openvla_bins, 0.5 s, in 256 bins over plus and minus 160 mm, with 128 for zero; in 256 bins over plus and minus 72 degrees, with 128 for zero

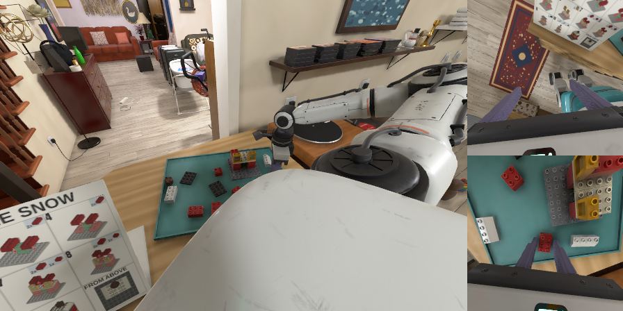R 160 80 686, 0 76 65, 12 -64 76, 40. L -301 250 -64, 0 76 65, 50 -56 66, 128. Base. Head -60 40. Camera 532, 0 -76 -65

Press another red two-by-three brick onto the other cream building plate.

128 129 129 128 128 128 40 128 128 128 128 128 128 255 128 128 128 128 128
